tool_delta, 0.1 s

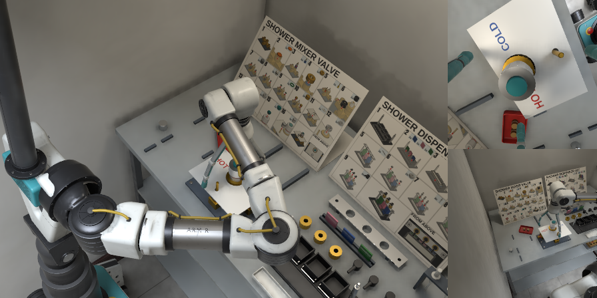R 85 1300 953, 0 100 0, -94 0 34, 175, tips 0 -90 201, 93 53 193, -75 40 202. Camera 1417, 3 79 62, 100 -4 0

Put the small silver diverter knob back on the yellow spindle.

R474554480500500496492t500506499i490495507m505501498
